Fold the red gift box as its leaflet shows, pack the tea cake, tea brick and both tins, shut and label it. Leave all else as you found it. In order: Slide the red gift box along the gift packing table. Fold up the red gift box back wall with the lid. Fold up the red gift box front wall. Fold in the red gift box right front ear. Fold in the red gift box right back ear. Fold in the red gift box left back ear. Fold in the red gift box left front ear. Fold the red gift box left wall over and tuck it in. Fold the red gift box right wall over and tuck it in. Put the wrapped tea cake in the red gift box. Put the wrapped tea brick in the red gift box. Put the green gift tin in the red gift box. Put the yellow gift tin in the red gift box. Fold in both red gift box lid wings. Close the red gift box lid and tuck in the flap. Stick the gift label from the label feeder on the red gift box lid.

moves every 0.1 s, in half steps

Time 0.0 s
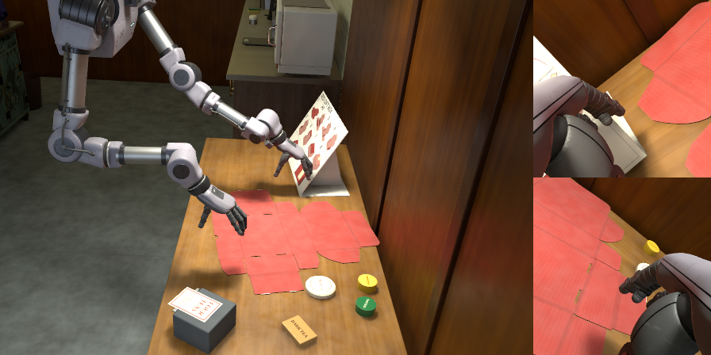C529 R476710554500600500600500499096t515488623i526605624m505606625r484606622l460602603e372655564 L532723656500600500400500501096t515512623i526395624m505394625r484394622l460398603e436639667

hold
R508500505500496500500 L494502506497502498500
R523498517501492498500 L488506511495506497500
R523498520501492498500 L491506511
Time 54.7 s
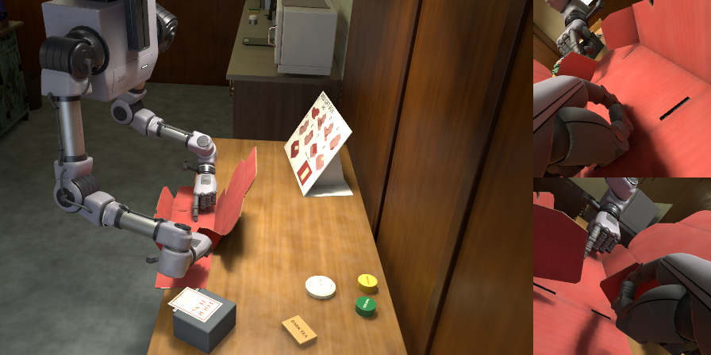C529 R458739555514588546525452584000t533578594i526609622m505540564r489538558l473536554e380680543 L453748625505596474500526597000t533422595i526390621m505460564r489463558l473464555e382675677

R519498555504526498500i500503499
R526504552501530498500
R528508546500530500500i500502499
R516506527500520500500
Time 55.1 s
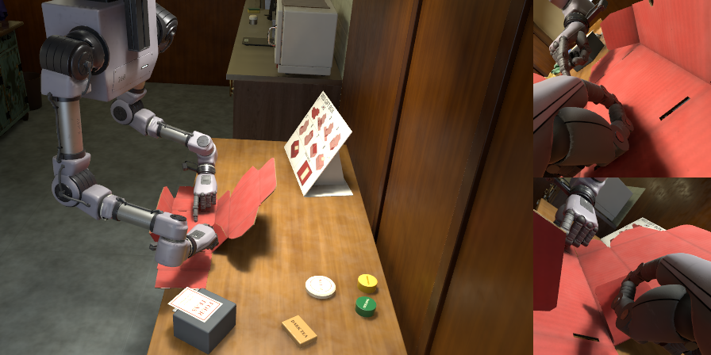C529 R463739566524587544541450576000t533578594i527611621m505540564r489538558l473536554e375682553 L453748625505597474500526597000t533422595i526390621m505460564r489463558l473464555e382675677

hold
hold
Ri500499500
hold
hold
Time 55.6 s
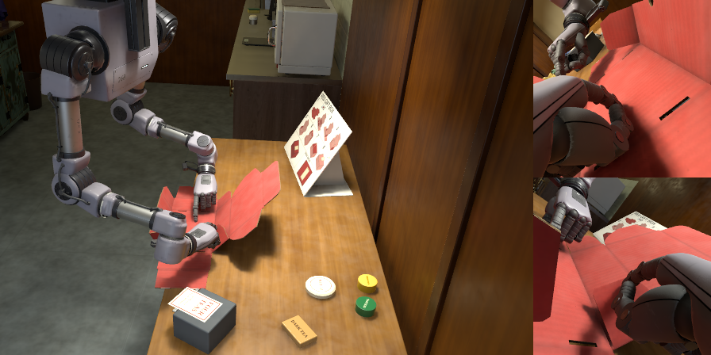C529 R464739567525586543544450575000t533578594i527611621m505540564r489538558l473536554e374682555 L453748625505597474500526597000t533422595i526390621m505460564r489463558l473464555e382675677

Ri500499501
Ri500498501
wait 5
R497500498500498500500
R486496484500486500500
R473494464500472500500
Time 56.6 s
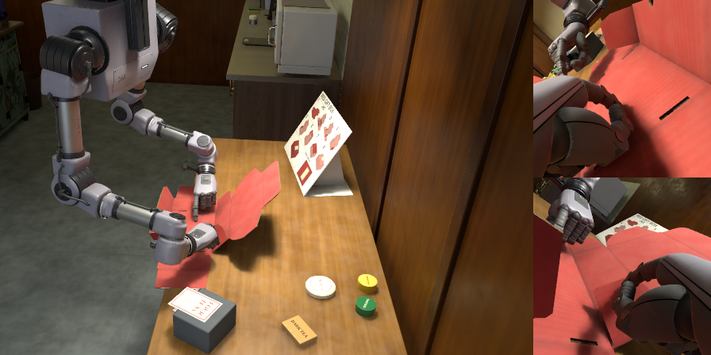C529 R463739565524586544540450576000t533578594i526610621m505540564r489538558l473536554e375682553 L453748625505597474500526597000t533422595i526390621m505460564r489463558l473464555e382675677

R470498447499466502500
R472504437496468502500
R484506433488472504500
R495504437485478505500i500501500
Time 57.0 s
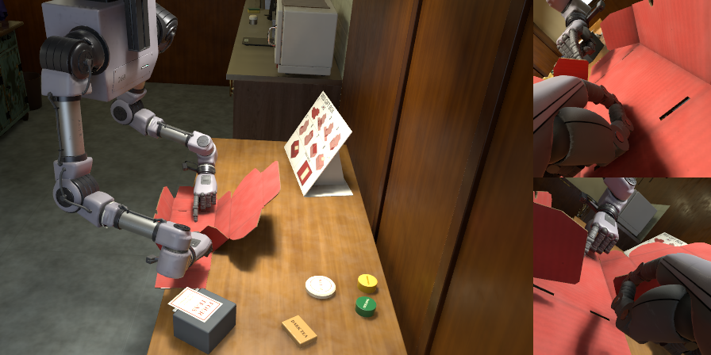C529 R457739553512588545523453585000t533578594i526609621m505540564r489538558l473536554e381680541 L453748625505596474500526597000t533422595i526390621m505460564r489463558l473464555e382675677

R500502462488486504500
hold
hold
hold
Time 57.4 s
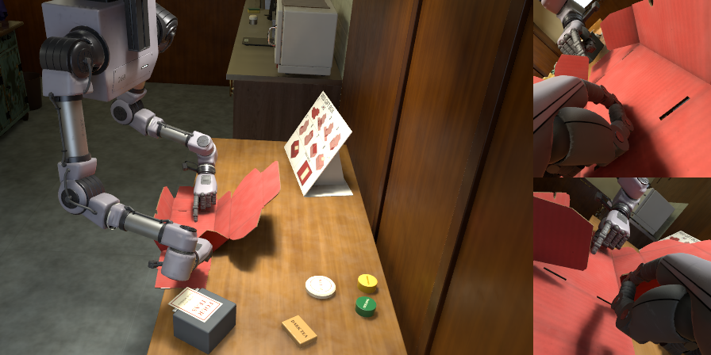C529 R457740547508591541518458589000t533578594i526611621m505540564r489538558l473536554e385679539 L453748625505597474500526597000t533422595i526390621m505460564r489463558l473464555e382675677

R499502502
R496500500 L494516510
R483490489500502500500 L494504510
R472478484 L495492508
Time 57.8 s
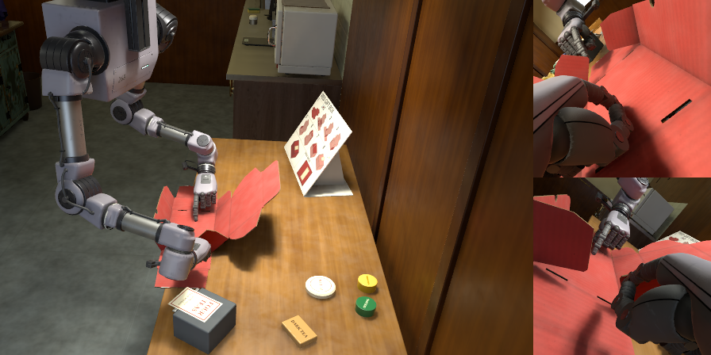C529 R455738546509591541519458589000t533578594i526611621m505540564r489538558l473536554e383679538 L453747625505597475500525597000t533422595i526395623m505460564r489463558l473464555e382675677

R490458508503498502500 L494484506i498521505
R523440538509494501500 L501476510i498518503
R552436557512492500500 L521464537504502500500
R560442558514494500500 L539456561502506504500i501495499
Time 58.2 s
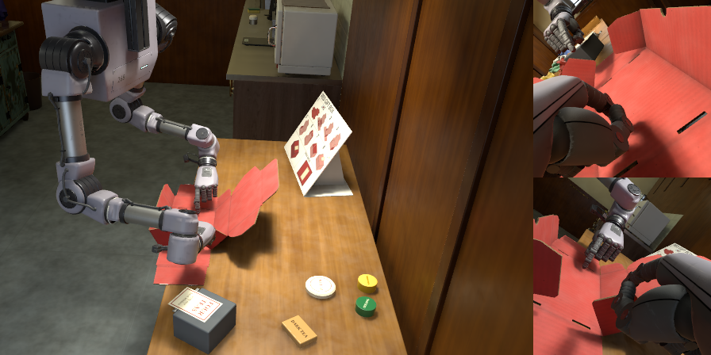C529 R459728552507589545516454588000t533578594i526611621m505540564r489538558l473536554e384680540 L453742628504597478501522597000t533422595i524413627m505460564r489463558l473464555e381674680

R566446556514496500500 L550452574502508504500i501486497
R566448552512498500500 L552454574503510502500i502482497
R566448552511500502500 L554458572506512502500i501488497
R568448553511500502500 L558462573506512502500i501490497
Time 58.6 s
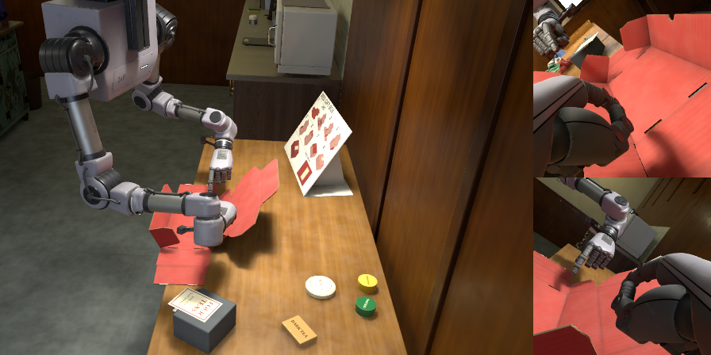C529 R474715565505584554515446583000t533578594i526611621m505540564r489538558l473536554e396679547 L466731646501598481509519598000t533422595i526395623m505460564r489463558l473464555e395671704

R566448552512500500500 L564468567506510502500
R560448550510500499500 L572472562506508499500
R546460539507500500500 L580480553
R532474525504500500500 L589486543499502497500
